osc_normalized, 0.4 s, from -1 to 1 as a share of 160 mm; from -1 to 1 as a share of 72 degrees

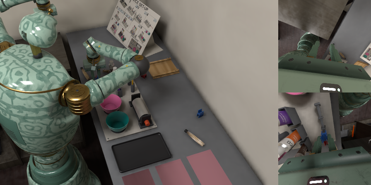R 376 -20 89, 0 0 -100, -85 53 0, 20. L 384 327 263, 0 -1 -100, 93 -37 0, 36. Base. Camera -419 -945 1160, 56 44 -70, 62 -78 0

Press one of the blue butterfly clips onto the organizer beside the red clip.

[-0.004, -0.003, -0.101, -0.003, -0.002, 0.000, 1.00, 0.000, 0.000, 0.000, 0.000, 0.000, 0.000, 0.34, 0.000, 0.000, 0.000]
